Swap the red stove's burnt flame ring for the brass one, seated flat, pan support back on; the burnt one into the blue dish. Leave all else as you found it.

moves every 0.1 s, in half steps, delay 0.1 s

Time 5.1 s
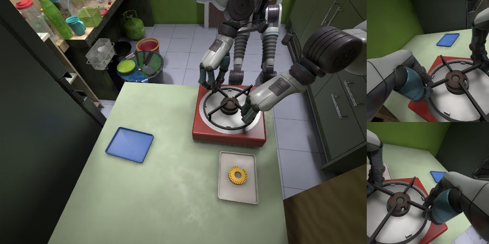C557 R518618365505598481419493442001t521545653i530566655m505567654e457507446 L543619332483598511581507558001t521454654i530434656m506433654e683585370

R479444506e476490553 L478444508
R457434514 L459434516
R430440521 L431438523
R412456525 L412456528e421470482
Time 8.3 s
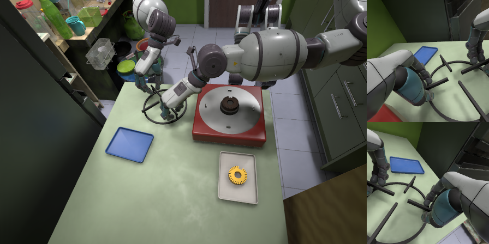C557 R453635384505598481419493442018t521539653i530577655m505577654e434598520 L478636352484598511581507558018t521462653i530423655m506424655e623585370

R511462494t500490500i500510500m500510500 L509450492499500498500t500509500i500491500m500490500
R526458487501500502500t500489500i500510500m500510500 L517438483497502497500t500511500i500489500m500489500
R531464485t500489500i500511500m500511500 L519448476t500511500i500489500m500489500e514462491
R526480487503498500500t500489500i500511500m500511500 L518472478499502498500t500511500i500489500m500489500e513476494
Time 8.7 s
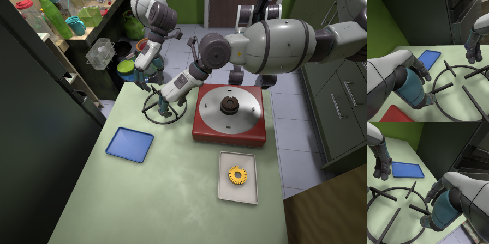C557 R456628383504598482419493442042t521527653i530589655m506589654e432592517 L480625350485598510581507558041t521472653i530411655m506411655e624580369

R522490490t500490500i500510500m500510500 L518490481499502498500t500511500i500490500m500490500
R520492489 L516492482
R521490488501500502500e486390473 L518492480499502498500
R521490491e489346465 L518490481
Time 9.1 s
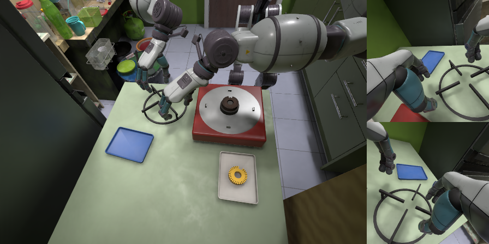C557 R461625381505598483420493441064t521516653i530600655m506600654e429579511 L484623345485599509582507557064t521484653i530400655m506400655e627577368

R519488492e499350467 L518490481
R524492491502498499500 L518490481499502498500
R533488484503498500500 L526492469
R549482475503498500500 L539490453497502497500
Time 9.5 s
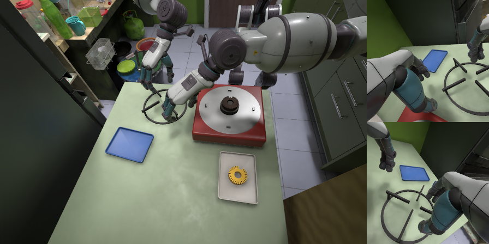C557 R465624379504599484420493441065t521516653i530600655m506601654e429551504 L487621341487599508583506555065t521485653i530400655m506399655e629576368

R566478467504498502500 L553492439497504497500e533488493
R578478463506498501500 L564494427496506495500e539488494
R585478459506498501500 L571498419496504495500e542494494
R590478458507496502500 L572504418496504495500e540502496
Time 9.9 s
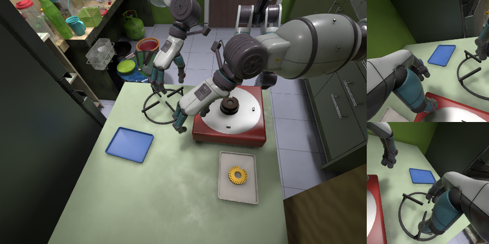C557 R479620372503599487421494440065t521516653i530600655m506601654e435527485 L499619328490599506585505553065t521485653i530400655m506399655e636574366

R590478458507496502500 L572510418496506495500e536502497
R590478458506496501500 L572514418495506494500
R590480458504498502500 L572518418493504495500
R590480458504498502500 L569524420493504495500
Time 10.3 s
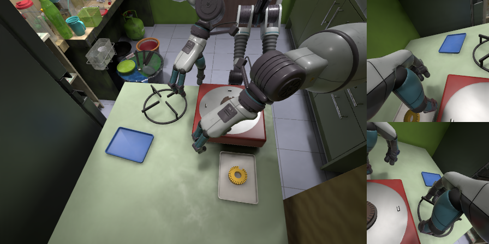C557 R498615364501600491422496437065t521516653i530600655m506601654e447510463 L514622310494600504587504550065t521485653i530400655m506399655e643575366

R592482458507496502500e557480415 L571530422495506497500
R591484457507496502500e534520418 L564538430496506495500
R588490459e530536419 L555544437496504495500
R579494461504498502500e529536425 L533540458
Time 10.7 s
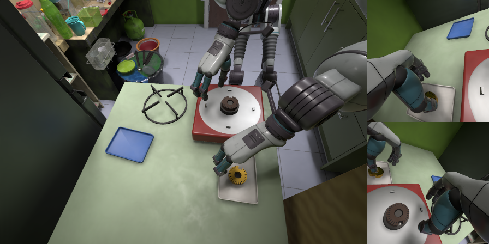C557 R517612355499600496423496436065t521516653i530600655m506601654e459506444 L528628295497600501589503546065t521485653i530400655m506399655e648579366

R572498468504498502500e525540433 L519536479496502498500
R552502476503498500500e516538451 L506518492
R533508486502498499500e509528470 L503506497
R513506494e503520485
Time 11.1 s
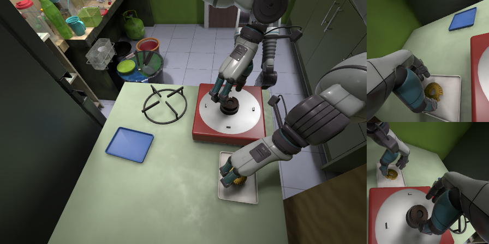C557 R530612349498600498424497435065t521515653i530600655m506601654e464513430 L532634290498600499589503545065t521485653i530400655m506399655e648582366

R504504499
hold
R500500500500500500500
R500502500 L500502500
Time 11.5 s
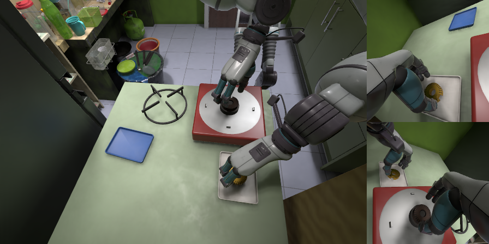C557 R531612348498600498424498435065t521515653i530600655m506601654e465516428 L531634290498600499589503545065t521485653i530400655m506399655e648582366

R500512500e496512495 L500512500
R498524501e491530492 L502522499
R497530500e487542490 L500530497
R497530500e490538490 L500532497
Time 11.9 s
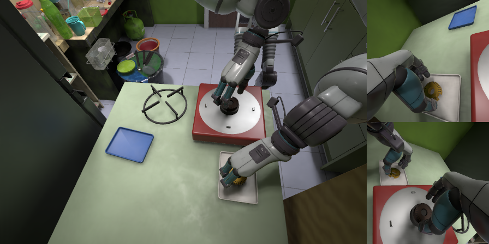C557 R531615349498600498424498435065t521515653i530600655m506601654e464518427 L532637290498600499589503545065t521485653i530400655m506399655e648583366

R500526500 L500526500
R500524500t500504500i500498500m500499500 L503520500t500496500i500502500m500502500
R501516502t500507500i500495500m500495500 L502512499t500493500i500505500m500505500
R500508500i500495500 L500508500i500505500m500505500
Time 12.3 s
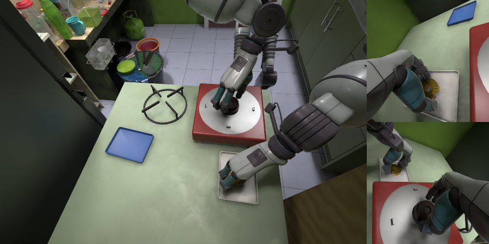C557 R531620348498600499424498435064t521516653i530600655m506601654e463524425 L532641290498600499589503545064t521484653i530400655m506400655e648586367

Rt500505500i500495500m500495500 Lt500495500i500506500m500505500
Rt500499500i500495500m500495500 Li500506500m500505500
Ri500499500 Lt501501500i500501500m500505500
Rt500501500i500499500m500501500 Lm500505500
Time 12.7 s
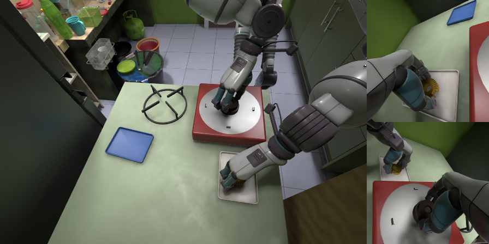C557 R531621348498600498424498435054t521520654i530594655m506594654e463524425 L532642290498600499589503545052t520479653i530406655m506407655e648586367

Rt501514498i500493499m500498499 Lt502489499i499508499m500503499
Rt502526495i500485497m500494498 Lt502475496i499516497m500506498
Rt503533492i500480496m500490498 Lt503466492i500521495m500509497
Rt503531493i499480496 Li500521495
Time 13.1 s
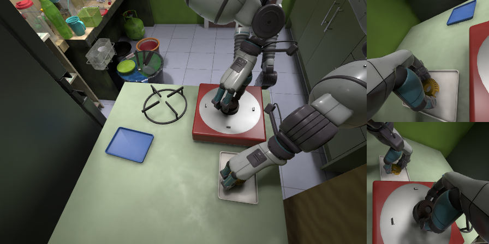C557 R531621348498600498424498435051t521523653i530594655m506594654e463524425 L532642290498600499589502545050t521478653i530408655m506409655e647586367

R500496500t503532492i499478495m501489497 Lt503467492i500523495m500511497
R500482500
R495468497
R471460490
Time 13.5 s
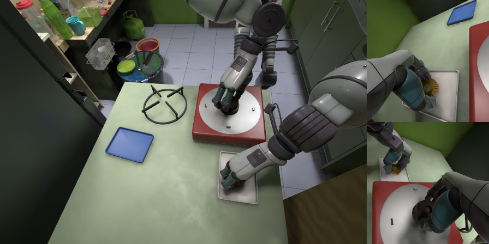C557 R531619348498600498424498435049t521524653i530593655m506593654e463524425 L532642290498600499589502545048t521477653i531408655m506409654e647586367

R442462483e466496543 L500500500
R414478477e454514551 L499486498
R399494471e452522552 L498466501500498500500
R394506471e455524549 L500440518500494500500e523462494
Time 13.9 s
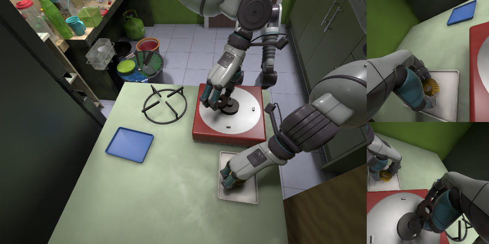C557 R518613345498600499424498435049t521524653i531593655m506593654e457523433 L532641290498600499589502545048t520477653i531408655m505409654e648586367

R394510471e460526546 L501426543500490500500
R395512472e464526542 L500422567500488500500
R395516472e469524538 L497428585500486500500
R396520471e472526533 L496440596500486500500
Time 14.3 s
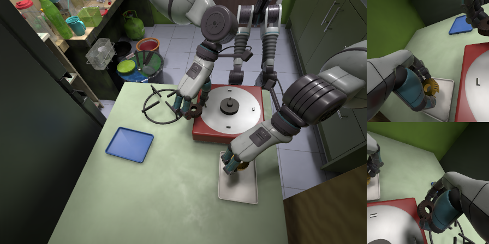C557 R496616338499600499424498435049t521524653i531593655m506593654e449528443 L532627300498600498586503551048t520477653i531408655m505409654e655578366

R395520469e477526526 L497446601502486499500
R395522469e479526525 L498452605503486500500
R396522471e484524518 L497456608503484500500
R396526471e485522517 L497462608502484499500
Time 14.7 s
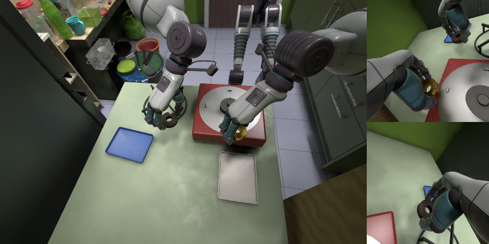C557 R474621332499600499424499435049t521524653i531593655m506593654e444533449 L531617321497600498580503560048t520477653i531408655m505409654e664570365

R398526470e487524513 L496468609502486499500
R396528471e491526505 L496482603502486499500
R399530471e494520502 L499496594502488499500
R408532472e498522494 L499514565502490499500
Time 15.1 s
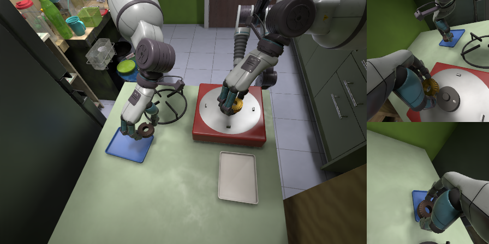C557 R452627326499600499424499435049t521524653i531593655m506593654e441538451 L531612342498600498572503569048t520477653i531408655m505409654e667565366

R417532474 L499522537502494499500
R439530482 L499518514
R464522488 L500506503
R488510494
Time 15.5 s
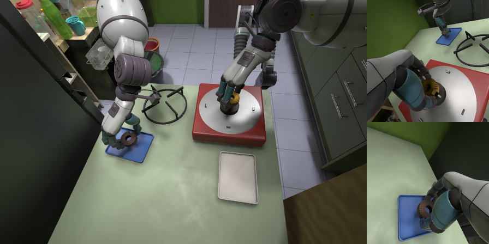C557 R437633322499600499424499435049t521524653i531593655m506593654e441542449 L531615349498600498570503571048t520477653i531408655m505409654e666567366

hold
hold
R500498500
L500500500
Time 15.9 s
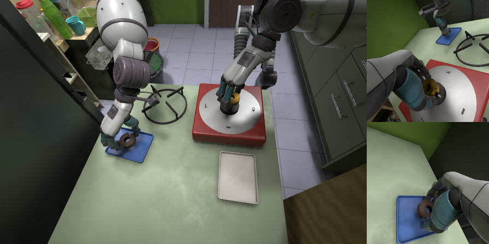C557 R436634321499600499424498435049t521524653i531593655m506593654e441543449 L531615349498600498570503571048t520477653i531408655m505409654e666567366

R500508500 L500508500500496500500
R501516502 L500516497498494501500
R501524502 L500520497
R501526502 L500520500
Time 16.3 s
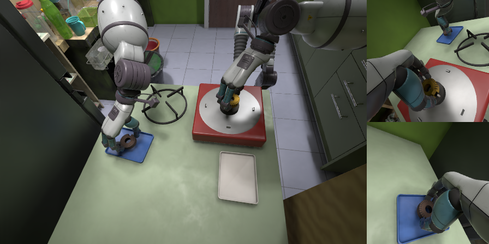C557 R436637321498600498424498435049t521524653i531593655m506593654e441543448 L531618349498600498568503573048t520477653i531408655m505409654e666568366

R501524502 L501518502
R500520500t503524495i499484497m500492498 L501518502t503475495i498517496m501508498
R500510500t501508499i500494499m500497499 L500512500t501491499i499506499m500503499
R501506502t501500500i500501500m500501500 L500506500t500501500i501500500m500499500
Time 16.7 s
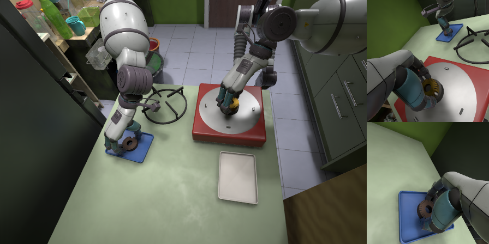C557 R436641321499600498424498435049t521523653i531593655m506593654e442545447 L531622349498600498568503573049t520478653i530408655m506409654e666571366

Rt500499500 Li501499500
Lm500499500
Rt500499500i499500500m500501500 Lt500501500i500499500m500499500
Rt500497500i500502500m500503500 Lt500502500i500497500m500497500
Rt500491500i500506500m500507500 Lt500506500i499494500m500494500
R500498500t500490500i500508500m500507500e497508503 L500496500t501506500i499493500m500493500
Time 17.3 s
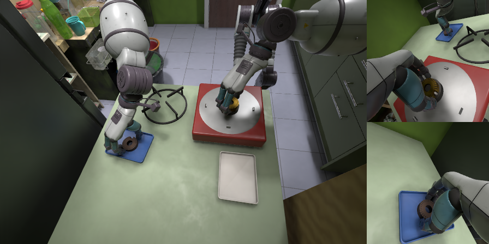C557 R436641321499600498424498435055t521522653i530597655m506597654e442545447 L531622349498600498568503573056t520481653i531404655m505405655e666571366

R500484500t500490500i499504500m500503500e496500508 L500486500t501503500i499496500
R501462504t500497500i499500500e494490515 L497472500
R503440510497500500500t500501500i500498500m500499500 L496462501
R507432531494502499500t500507500i500497500m500497500 L481462502501502502500t501495500i500503500m500504500
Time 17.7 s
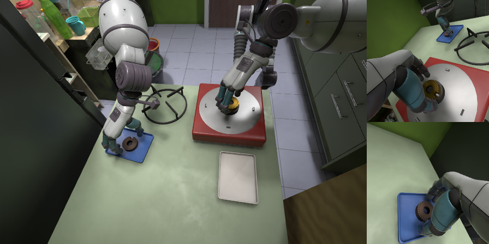C557 R436637322499600498424498435069t521512653i530602655m506602654e441545448 L531619349498600497568503573066t521485653i530399655m505399655e666570366

R515440560495502497500t500509500i500494500m500494500 L457474504503504503500t501491500i500507500m500508500
R520450582495504497500t500511500i500492500m500491500 L433484503504506505500t500489500i500510500m500510500e449496495
R522464593493504495500t500511500i500490500m500490500 L421494505504508505500t500489500i500511500m500511500e438502496
R525476601493502495500t500510500i500489500m500489500 L421500505502508506500t500490500i500511500m500511500e439508498
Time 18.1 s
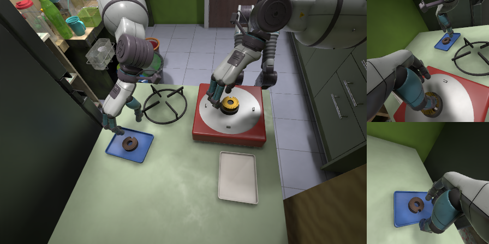C557 R439625332499600494423496436054t521521653i530596655m506595654e436542462 L523614349496600499570504571050t522477653i530406655m505407655e659568365

R526484602493502495500t500509500i500489500m500489500 L421504505503508507500t500491500i500506500m500506500e439512501
R528492604495502497500t500503500i500495500m500496500 L421508505503508507500t500497500i500506500m500505500e437516502
R528498604495504497500t500502500i500496500m500497500 L420510503503508507500t500501500i500502500m500501500e434518505
R527506607495504497500t500499500i500499500m500501500 L421518505503508507500t500495499i500506499m500503499e438522506
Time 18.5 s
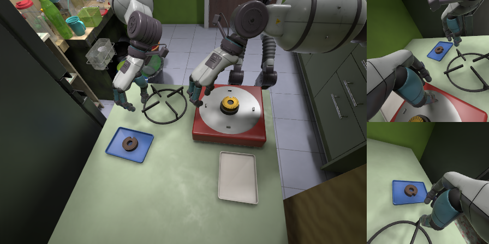C557 R445621352501599488422493438031t521532653i530583655m506583654e429549485 L506614350492600503574504567030t522467654i530417655m505417655e645569365

R526508605493504495500t501506499i500494499m500497500 L423520503503508507500t500498500i500501500m500501500e439522508
R525512601496502495500t500501500i500499500m500499500 L426524504503508507500e441524510
R524518594496502495500t500502500i500498500 L427530502503506507500e440530512
R521520573497502497500t500510498i500494498m500497499 L437536502503506507500i500499500e450530512
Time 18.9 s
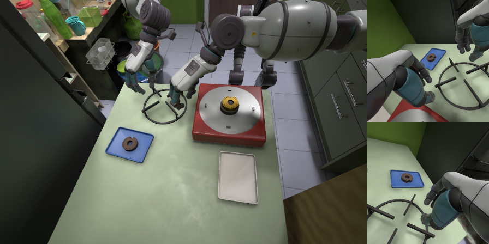C557 R450622374503598482420492440026t522535653i530579654m506581654e428565508 L490618352488599507578505563026t522465653i530420655m505419655e632574367

R513522548497502497500t500501500i500501500m500499500 L452540501502506506500
R506516523t500498501m500500501 L472536500502504506500
R502510509 L486530499501504504500
Rm500501500 L494518499
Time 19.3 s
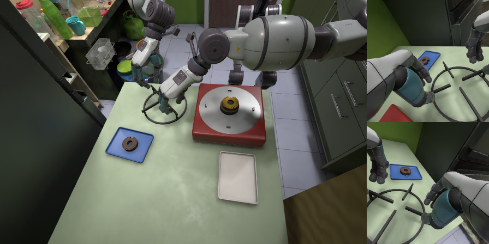C557 R453626385505598480419492441024t522536653i530580654m506581655e430575520 L479626352484598510580507559027t521466654i530419655m505419655e623580369

L498508501
hold
hold
hold
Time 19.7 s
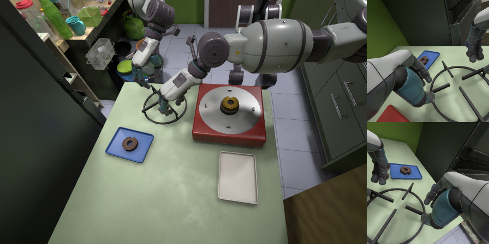C557 R454626385505598480419492441026t521535653i530581655m506581654e430575520 L479628352484598510581507559027t521466654i530419655m505419655e623581370

R500512500t500503500i500497500m500497500 L500512500t500498500i500502500m500501500
R500524500t500506499m500499500 L500524500t500493499i500505499m500502499
R500530500t500502500i500499500 L500530500t500498500i500502500m500502500
R500530500t500502500i500498500m500497500 L500526500t500497499i500503499
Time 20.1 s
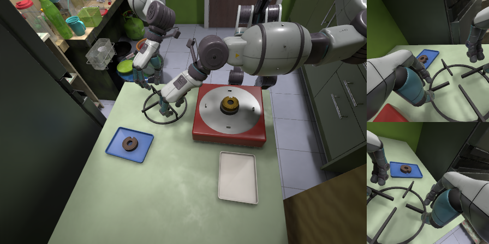C557 R454630385505598480419492441020t522539653i530578655m506580654e430575520 L479631352484598510581507559020t522462653i530422654m505420654e623583370

R500526500t500504500i500495500m500495500 L500524500t501492498i500506498m501503499
R500522500m500495500 L500520500t500498500i500503500m500503500e501506502
R500514500t500504500i500495500m500495500 L500514500t499499501i500502501m500505500
R500506500t500504500i500495500m500495500 L500506500t499500501i500501501
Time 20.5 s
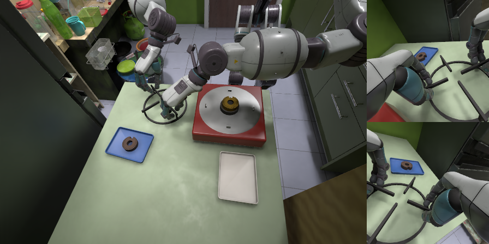C557 R454635385505598481419492441012t522542653i530574655m506575654e430574519 L479635352484598510581507559013t522458652i530426654m506423654e623586370

Rt500504500i500495500m500495500 L500504500t500497500i500504500m500505500
Rt500504500i500494500m500495500 Lt500495500i500505500m500505500
Rt500499500i500494500m500495500 Li500505500m500505500
Rt500502499i500497499m500499499 Lt500496500i500505500m500505500
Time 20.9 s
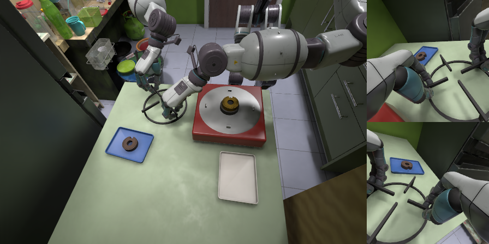C557 R454635385505598480419492441004t522545654i530569655m506569655e430574519 L478636352484598510581507559005t522455653i530430655m506430655e623586370

Rt501510497i500494497m500498498 Lt500499499i500502499m500501499
Rt501518495i499491496m500497498 Lt501491497i499505498m500502498
R500498500t502520493i499488495m501495498 L500498500t502484494i499509496m501504497
R500484500 L500484500t502482494i499511496m501505498
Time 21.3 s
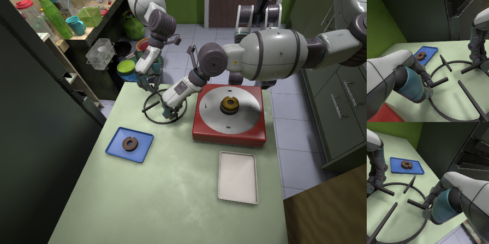C557 R454635385505598480419492441001t522547653i530568655m505569654e430574519 L478636352484598510581507559002t522454653i530431654m506431654e623586370

R502468499i500487495m501494498 L503468500
R510442497m500494497 L512444498m500506498
R522426495 L522424495i500512495e520458489
R540418488 L540418488e537450485
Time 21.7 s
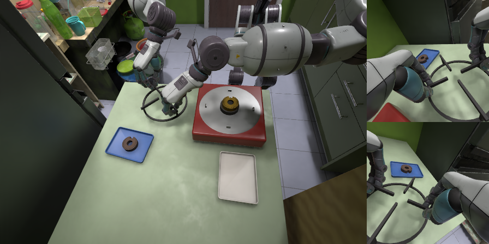C557 R454629385505598480419492442001t522547653i530568655m506569654e430574519 L479630352484598510581507559001t522453653i529431654m506431654e624583370

R557422482 L557424482
R574434476 L572436478
R582446474 L581446473
R587458473 L587458473e578484491
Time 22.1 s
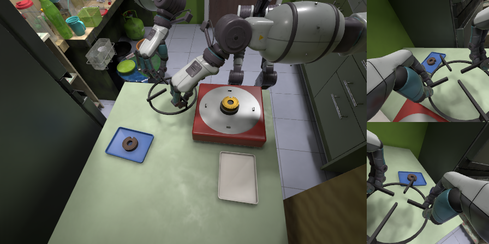C557 R467613381505598480419492442001t522547653i530568655m506568654e428566510 L492614348484598509580508559001t522453653i530432654m506432654e634575367

R589464474e505422408 L591464472e585482493
R592472474e511424403 L593474471e584486496
R595480471502500499500e519426400 L594482470e585494500
R595486471 L594488470e586502505
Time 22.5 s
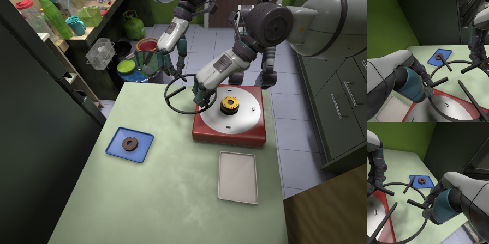C557 R485606375505598480419492442001t522547653i530568655m506568654e429550492 L510607343484598509580508559001t522453653i530432654m506432654e651572365

R595494471 L595492471e583502507
R595500471 L595502471503502497500e583504510
R594508473 L595510471e580506513
R584518476 L585520475e575518516
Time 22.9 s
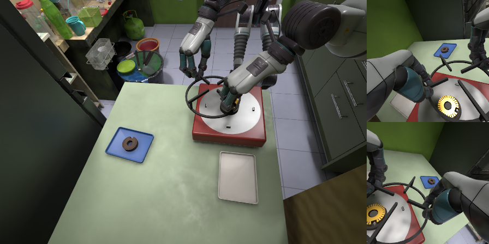C557 R503606370505598481419492442001t522547653i530568655m506568654e435536470 L528606337484598510581507559001t522453653i530432654m506432654e669572366

R570528479502500499500 L572528478e562520516
R546530486 L547532485e540518511
R522528495 L522528492e521514506
R506516501 L506516498e507508502
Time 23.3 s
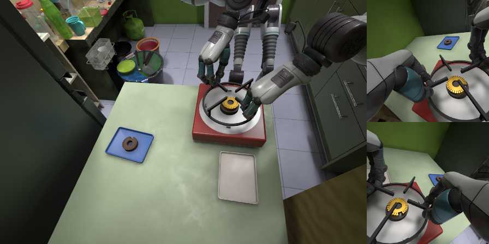C557 R518611365505598481419493442001t522547653i530568655m506568654e443529452 L543613332484598511581506558001t522453653i530432654m506432654e682576369

L500502500500500500500e500500500
hold
hold
R500506503 L500506500
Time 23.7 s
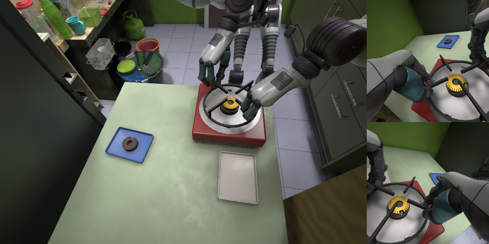C557 R518613365505598481419493442001t522547653i530568655m506568654e444530450 L543614332484598511581506558001t522453653i530432654m506432654e683577369

R500514503498502501500 L500514500498500501500
R500518503 L500518500
R500516500 L502516499
R500514500 L500514500
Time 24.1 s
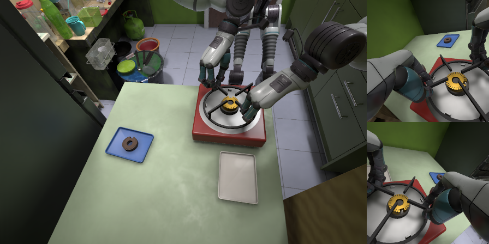C557 R518616365505598480419492442001t522547653i530568655m506568654e444531449 L543617332484598510581507558001t522453653i530432654m506432654e683579370

R498514501t501513495i499490496m500496498 L500512500t500487496i500508497m500504498
R500510503t500505499i500497499m500499500 L500508500t500496499i500503499m500501499
Rt500499500i500501500m500501500 L500504500t500501500i500499500m500499500
R501502502
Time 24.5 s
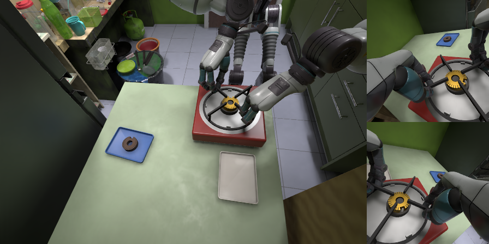C557 R518618365505598480419492442002t522546653i530568655m506569654e445531448 L543619332484598510581507558002t522454653i530431654m506431654e683580370

R500502500i500501500m500501500 L500504500500502500500i500499500m500499500
Rt500499500 L500502500t500501500m500499500
Rt500497500i500503500m500503500 Lt500503500i500497500m500497500
Rt500493500i500508500m500506500 Lt500507500i500493500m500493500
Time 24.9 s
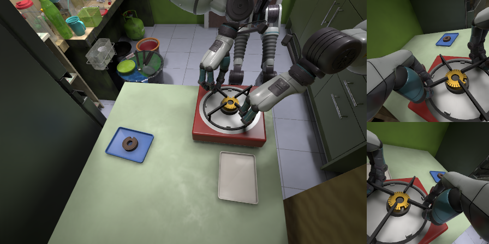C557 R518618365505598480419492442005t522545653i530570655m506570654e445532448 L543619332484598510581507558005t522455653i530430655m506430654e683581370

R500492500t500497500i500504500m500502500 L500492500t500503500i500497500m500497500
R500476500t500496500i500504500m500504500 L500478500t500504500i500496500m500495500
R495456504503494500500t500494500i500505499m500506500e492492525 L506460501499496498500t500506500i500494500m500494500
R485442510508484504500t500491500i500509499m500510500 L515444503495488494500t500510500i500490500m500491500
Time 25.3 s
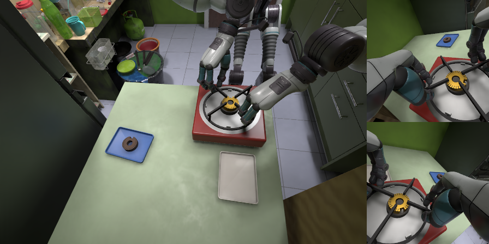C557 R518615365505598481419492442017t522539653i530576655m506576654e445531448 L543617332484598511581507558017t522461653i530424654m506423654e683580370

R472434520512476506500t500489500i500511500m500511500 L534432503494480489500t500511500i500489500m500490500e517438499
R461432529515470506500t500489500i500511500m500511500 L553428506493476485500t500511500i500489500m500489500
R454440535517468505500t500489500i500510500m500511500 L568434504493474482500t500511500i500489500m500489500
R448448537515468506500i500508500m500508500 L571444504493474482500
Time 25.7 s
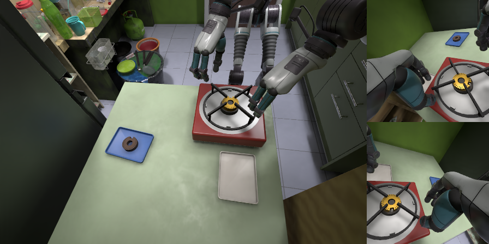C557 R513604369504599489429495430040t522528653i530588654m506588654e439529462 L550605332489599505574505567040t521472653i530412654m506412654e687569370

R452466533513474507500 L558466502496478485500m500496500
R466488525509480505500 L540492501498484488500
R482504512507488502500 L523508500499492493500
hold
